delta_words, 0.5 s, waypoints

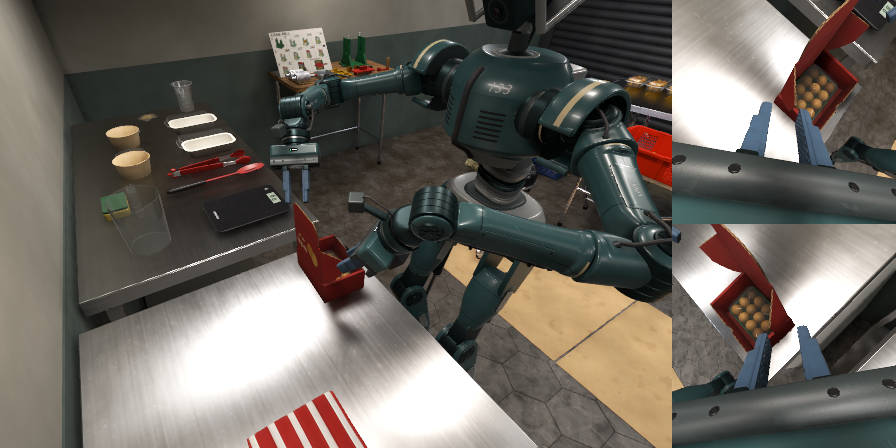R -92 455 706, 3 75 -66, -100 8 5, 30. L 23 451 492, -54 76 37, 50 -7 86, 27. Base. Camera 606, 0 60 80, 100 0 0

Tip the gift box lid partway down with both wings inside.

R left 40 down 16 away 1 tipnear 14 ccw 30 tipright 2 close 4 L left 21 down 14 near 32 tipaway 10 cw 30 tipleft 10 B500500500
